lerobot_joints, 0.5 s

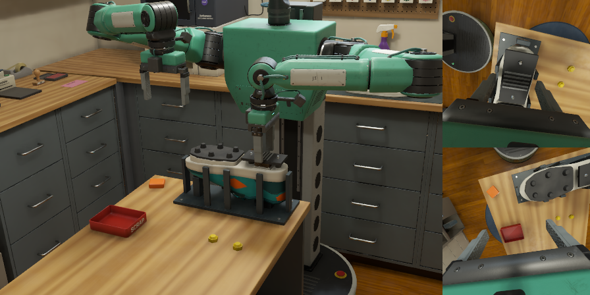R joints 114 29 -93 95 -69 97 -114, 569 -99 1157, 0 0 -100, 0 100 0, 110. L joints 100 42 -93 116 98 -90 -11, 503 154 1019, 1 1 -100, 100 9 1, 75. Torso joints 613. Base. Camera 1653 691 1547, -80 -47 -37, -49 87 -4
{"right_j1.pos": 113.7, "right_j2.pos": 29.1, "right_j3.pos": -93.0, "right_j4.pos": 94.6, "right_j5.pos": -68.8, "right_j6.pos": 96.8, "right_j7.pos": -113.8, "right_grip.pos": 100, "left_j1.pos": 100.4, "left_j2.pos": 42.0, "left_j3.pos": -93.4, "left_j4.pos": 116.2, "left_j5.pos": 97.9, "left_j6.pos": -90.0, "left_j7.pos": -10.8, "left_grip.pos": 68, "t1.pos": 613.0, "forward.pos": 0.0, "left.pos": 0.0, "turn_left.pos": 0.0}

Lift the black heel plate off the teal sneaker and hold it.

{"right_j1.pos": 113.7, "right_j2.pos": 29.1, "right_j3.pos": -93.0, "right_j4.pos": 94.6, "right_j5.pos": -68.8, "right_j6.pos": 96.8, "right_j7.pos": -113.8, "right_grip.pos": 100, "left_j1.pos": 99.6, "left_j2.pos": 42.0, "left_j3.pos": -93.8, "left_j4.pos": 116.5, "left_j5.pos": 96.7, "left_j6.pos": -89.2, "left_j7.pos": -10.9, "left_grip.pos": 68, "t1.pos": 613.1, "forward.pos": -0.1, "left.pos": 0.0, "turn_left.pos": 0.0}
